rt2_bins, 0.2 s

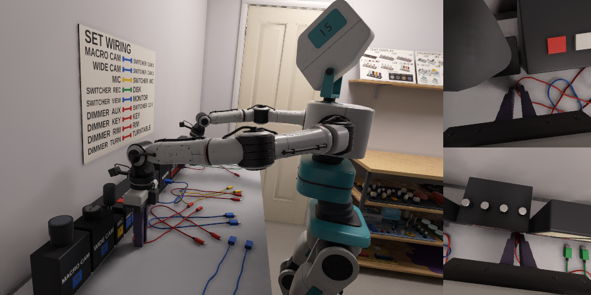R 696 -99 49, 34 7 -94, 20 -98 0, 11. L 538 487 12, 0 0 -100, 22 -98 0, 16. Base. Camera 146 1070 468, 28 -93 -23, -95 -31 9

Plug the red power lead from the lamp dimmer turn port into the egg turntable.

0 119 126 127 128 128 128 255 128 128 128 128 128 128 224 128 128 128
